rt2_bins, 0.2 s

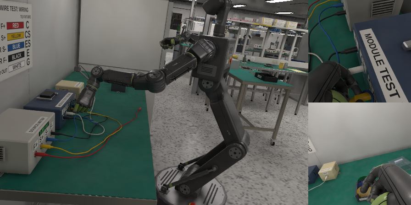R 419 -197 339, -11 81 -58, 98 20 9, 14, tips 17 26 107, 17 68 108, 6 44 74, -10 41 66, -21 39 60. L 514 630 41, 52 9 -85, 53 -81 24, 0, tips 16 -35 106, 18 -56 109, 6 -45 63, -10 -43 56, -22 -42 51. Base. Camera -294 1530 512, 38 -87 -31, -89 -43 13

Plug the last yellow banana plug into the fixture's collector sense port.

0 129 129 128 128 128 128 218 128 128 128 128 128 128 128 128 128 128 128 128 128 128 128 125 127 126 128 128 128 255 128 128 128 128 128 128 128 128 128 128 128 128 128 128 128 128 128 128
